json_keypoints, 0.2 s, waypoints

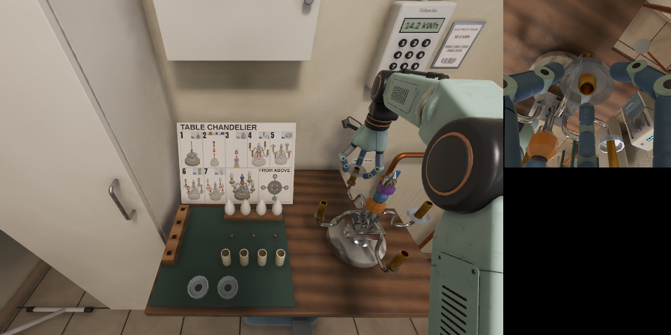R 558 -121 198, -1 1 -100, -1 -100 -1, 51, tips 0 -34 146, 29 17 146, -29 16 146. Base. Head 0 41. Camera 59 210 636, 75 0 -66, 0 -100 0
{"arm": {"points": [559.8, -122.3, 318.4, 558.3, -85.6, 198.8, 557.9, -156.4, 198.1], "thumb": [0.0, -33.5, 146.3], "index": [29.1, 16.9, 146.2], "middle": [-28.7, 16.2, 146.5]}, "base": [0.0, 0.0, 0.000], "head": [0.000, 0.716]}

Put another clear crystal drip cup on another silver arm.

{"arm": {"points": [559.9, -122.2, 295.3, 558.4, -92.9, 175.6, 558.1, -149.1, 175.1], "thumb": [0.0, -23.4, 143.6], "index": [15.4, 9.7, 141.4], "middle": [-15.9, 9.1, 142.4]}, "base": [-0.2, 0.2, 0.000]}
